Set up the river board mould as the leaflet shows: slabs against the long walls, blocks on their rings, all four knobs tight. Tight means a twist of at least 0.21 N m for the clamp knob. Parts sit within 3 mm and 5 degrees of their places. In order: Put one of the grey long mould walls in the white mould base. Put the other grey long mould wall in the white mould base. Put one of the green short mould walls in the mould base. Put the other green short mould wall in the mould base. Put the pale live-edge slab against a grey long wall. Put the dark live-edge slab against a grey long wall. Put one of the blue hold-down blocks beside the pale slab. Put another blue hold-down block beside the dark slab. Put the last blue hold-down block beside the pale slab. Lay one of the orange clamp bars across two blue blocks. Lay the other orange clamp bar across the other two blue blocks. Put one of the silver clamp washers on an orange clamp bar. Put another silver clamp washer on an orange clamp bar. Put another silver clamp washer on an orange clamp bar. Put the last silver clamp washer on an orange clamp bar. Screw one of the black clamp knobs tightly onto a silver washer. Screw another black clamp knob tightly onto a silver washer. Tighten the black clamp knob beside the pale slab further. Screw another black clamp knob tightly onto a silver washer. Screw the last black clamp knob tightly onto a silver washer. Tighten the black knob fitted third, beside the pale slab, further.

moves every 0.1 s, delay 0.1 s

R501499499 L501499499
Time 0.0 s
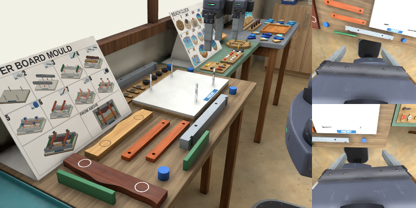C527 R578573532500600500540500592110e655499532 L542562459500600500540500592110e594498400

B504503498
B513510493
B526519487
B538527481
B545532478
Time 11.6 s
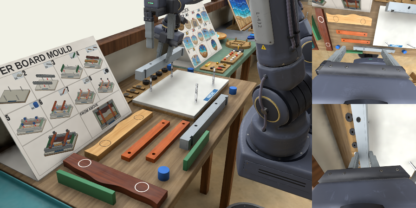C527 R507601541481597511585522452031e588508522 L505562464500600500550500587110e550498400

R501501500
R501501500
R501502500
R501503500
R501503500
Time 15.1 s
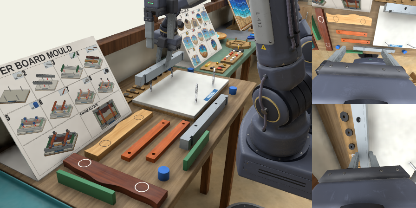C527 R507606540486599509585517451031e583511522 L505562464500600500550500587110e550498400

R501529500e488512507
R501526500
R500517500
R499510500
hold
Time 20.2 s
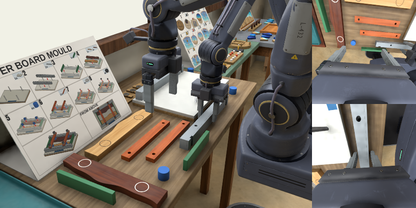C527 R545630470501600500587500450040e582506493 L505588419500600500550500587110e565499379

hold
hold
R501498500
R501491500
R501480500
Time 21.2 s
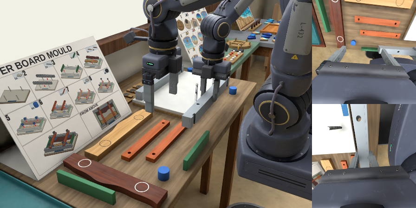C527 R544608471500600500589500454029e595499499 L505588419500600500550500587110e566499379

R497472520500472500500
R497485523500467500500
R496494523500466500500
R496499523500467500500
R497499523500467500500
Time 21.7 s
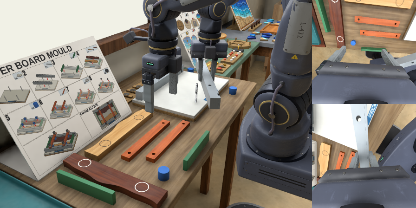C527 R542598481500600500600500506029e603498510 L505588419500600500550500587110e565499379

R498498522500467500500
R498498522501466500500
R499499521501467500500
R501499520500467500500
R503499519500466500500
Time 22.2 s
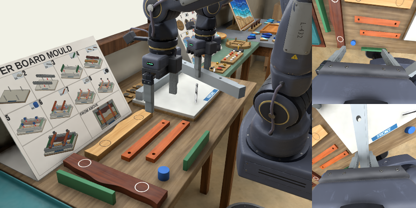C527 R541598493500600500579499561029e603500517 L505588419500600500550500587110e566499379

R504498517500466500500
R505498516500466500500
R506498515500466500500
R508499514500467500500
R510499513500466500500
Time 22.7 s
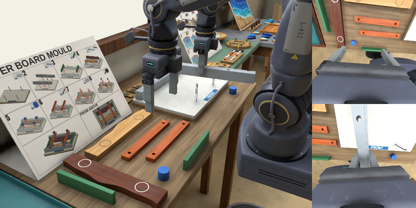C527 R542598501500600500529500596029e607501522 L505588419500600500550500587110e566499379

R511499512500466500500
R512498511500466500500
R513498509500466500500
R514498509500466500500
R514499509500467500500
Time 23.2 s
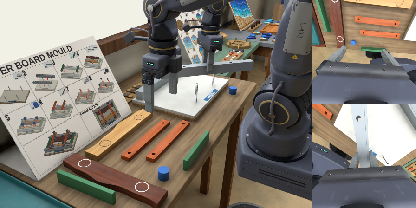C527 R548598507500600500468500595029e613501526 L505588419500600500550500587110e566499379

R514499509500467500500
R515499508500466500500 L501500500
R514499508500467500500
R512502507500473500500
R508505505500482500500
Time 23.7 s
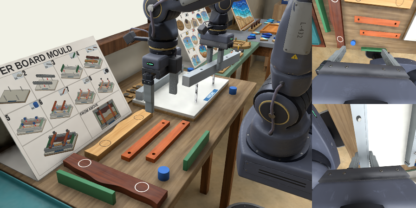C527 R555598511500600500420500561029e620501528 L505588419500600500550500587110e565499379

R505507502501490500500
R502506501
R501504500
R501502499
hold
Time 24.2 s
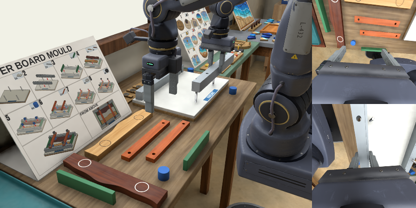C527 R556602512500600501414500550029e620501528 L505588419500600500550500587110e565499379

R501499499499499500500
hold
hold
hold
R497499502
R492499505
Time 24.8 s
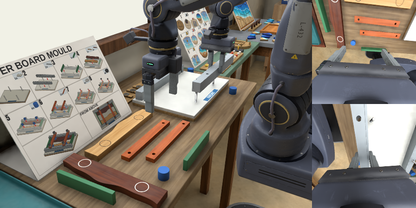C527 R556602512500600500413500550029e620501529 L505588419500600500550500587110e565499379

R487500508
R486500508
R487500508
R490499506501500501500
R494500504
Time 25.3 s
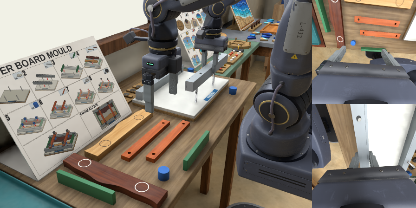C527 R550603516501600500413501549029e615503531 L505588419500600500550500587110e565499379

R498501501
R500502500
R501502499
R501503499
R501503500
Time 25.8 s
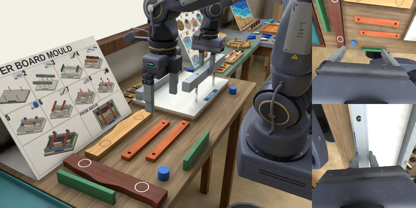C527 R548604517500600500413500550029e613503531 L505588419500600500550500587110e566499379

hold
hold
hold
R501505499
R501513499
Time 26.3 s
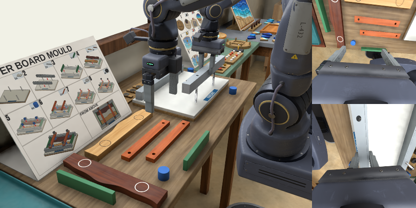C527 R548605517500600500413500550029e612504532 L505588419500600500550500587110e565499379

R501523500e485508509
R501528500
R501530500
R501526499
R502517499
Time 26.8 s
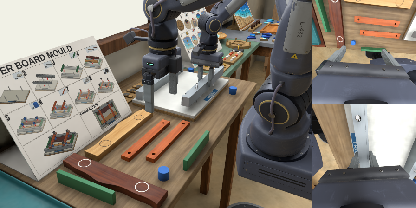C527 R548619517500600500413500549029e604507535 L505588419500600500550500587110e565499379

R502510499
R502503500
R501500500
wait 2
R501500500500500500514
R501500500500500500507
hold
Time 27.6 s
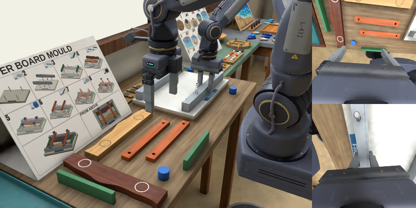C527 R548623517500600500413500549029e601509536 L505588419500600500550500587110e565499379

hold
hold
hold
R501495499 L502500500500502500460
R501487499 L505503501500507500460
R501473500 L509507502500514500460
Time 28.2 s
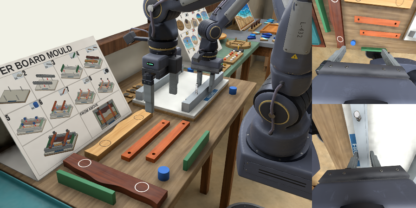C527 R549623517500600500413500549036e601509536 L505588419500600500551500586110e565499379

R501458500 L514512503500523500500
R502448501 L518515503500528500460
R503444503500502500500 L519516504500531500460
R509448510500506500500 L519516504500532500460
R517454520500511499500 L520517504500533500460
